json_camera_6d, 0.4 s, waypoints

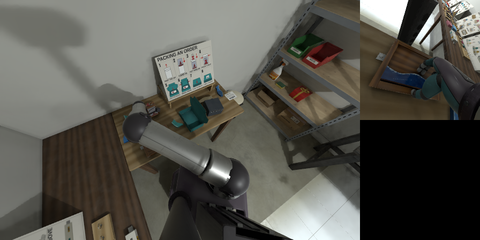R -187 105 854, 5 42 91, 28 86 -42, 54, tips 15 9 124, 23 79 126, 6 78 126, -10 40 64, -21 39 59. Base. Camera 1632, 0 -48 -88
{"arm": {"position": [-0.187, 0.105, 0.854], "rotation": [0.959, -0.274, 0.077, 0.280, 0.864, -0.417], "gripper": 0.054, "thumb": [0.015, 0.009, 0.124], "index": [0.023, 0.079, 0.126], "middle": [0.006, 0.078, 0.126], "ring": [-0.010, 0.040, 0.064], "little": [-0.021, 0.039, 0.059]}, "base": [0.000, 0.000, 0.000]}

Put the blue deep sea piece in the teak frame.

{"arm": {"position": [-0.187, 0.101, 0.847], "rotation": [0.959, -0.274, 0.077, 0.280, 0.864, -0.418], "gripper": 0.069, "thumb": [0.015, 0.001, 0.124], "index": [0.023, 0.087, 0.126], "middle": [0.006, 0.086, 0.126], "ring": [-0.010, 0.040, 0.065], "little": [-0.021, 0.039, 0.060]}, "base": [0.000, 0.000, 0.000]}
